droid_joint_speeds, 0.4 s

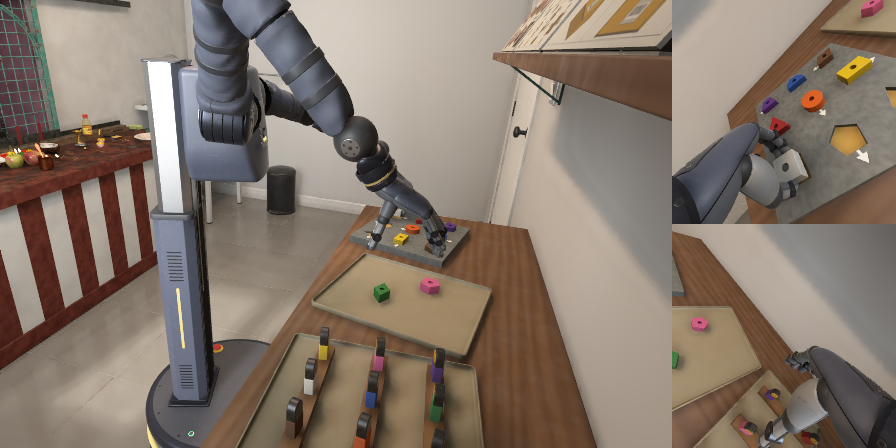R joints -5 140 -34 122 -26 3 156, 421 -451 263, 0 0 -100, 100 0 0, 96, tips 15 -12 123, 21 106 124, 4 106 125, -13 107 122, -28 104 102. L joints 61 59 -83 86 82 -35 -9, 580 302 54, 0 0 -100, -82 57 0, 36, tips 14 -21 124, 24 -72 125, 6 -72 125, -10 -43 56, -22 -41 51. Torso joints 702. Base. Camera 237 -1157 597, 7 92 -39, 100 -6 5

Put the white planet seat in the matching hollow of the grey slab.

[0.00, 0.00, 0.00, 0.00, 0.00, 0.00, 0.00, 0.00, 0.000, 0.000, 0.000, 0.000, 0.000, 0.000, 0.000, 0.000, 0.000, 0.000, 0.000, 0.000, 0.000, 0.000, 0.000, -0.04, -0.02, 0.00, -0.04, 0.00, 0.04, -0.02, 0.78, 0.000, 0.000, 0.000, 0.000, 0.000, 0.000, 0.000, 0.000, 0.000, 0.000, 0.000, 0.000, 0.000, 0.000, 0.000, 0.000, 0.000, 0.000, 0.000]
